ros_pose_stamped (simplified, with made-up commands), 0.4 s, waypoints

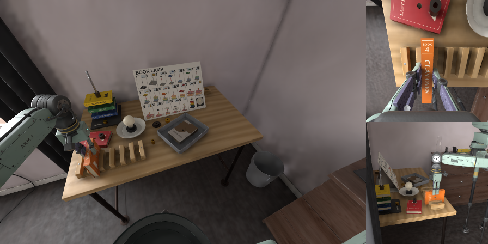R 697 235 104, 0 0 -100, 0 -100 0, 21. Base. Head -20 44. Camera 233 -27 618, 68 -24 -70, -33 -94 0
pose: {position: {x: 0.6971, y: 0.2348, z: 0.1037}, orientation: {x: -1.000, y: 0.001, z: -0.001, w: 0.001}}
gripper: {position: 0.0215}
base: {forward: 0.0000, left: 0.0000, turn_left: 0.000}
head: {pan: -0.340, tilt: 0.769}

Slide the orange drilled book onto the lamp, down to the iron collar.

pose: {position: {x: 0.7323, y: 0.2296, z: 0.2408}, orientation: {x: -0.983, y: -0.166, z: -0.016, w: -0.074}}
gripper: {position: 0.0109}
base: {forward: 0.0002, left: 0.0001, turn_left: 0.000}
head: {pan: -0.340, tilt: 0.768}
